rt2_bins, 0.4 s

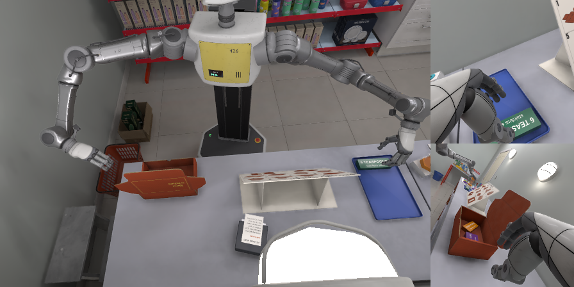R 581 -477 975, 11 41 -91, 23 88 42, 39, tips 14 23 134, 25 78 135, 7 79 135, -11 79 131. L 338 733 909, 5 -30 -95, -98 -18 0, 61, tips 12 -12 134, 25 -89 136, 7 -89 136, -11 -90 132. Base. Camera 952 155 1886, -50 -15 -85, -17 98 -7

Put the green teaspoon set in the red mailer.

0 128 128 128 128 128 128 159 128 128 128 128 128 128 128 128 128 128 128 128 128 127 82 128 128 128 112 128 128 128 128 129 128 128 128 128 128 129 128 128 128 128
